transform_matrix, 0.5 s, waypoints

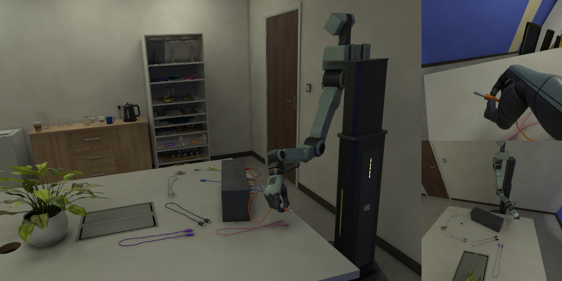R -208 600 879, -32 -15 -93, -43 90 1, 1, tips 22 41 128, 24 68 131, 8 54 76, -13 52 67. Base. Camera -1240 1452 1574, 87 -42 -26, -45 -89 -5
matrix: -0.843 -0.429 -0.324 -0.208 -0.404 0.903 -0.145 0.600 0.355 0.008 -0.935 0.879; gripper: 0.001; thumb: 0.022 0.041 0.128; index: 0.024 0.068 0.131; middle: 0.008 0.054 0.076; ring: -0.013 0.052 0.067
base: 0.000 0.000 0.000

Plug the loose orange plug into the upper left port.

matrix: -0.843 -0.429 -0.323 -0.167 -0.403 0.903 -0.147 0.548 0.355 0.007 -0.935 0.966; gripper: 0.000; thumb: 0.025 0.052 0.123; index: 0.026 0.058 0.125
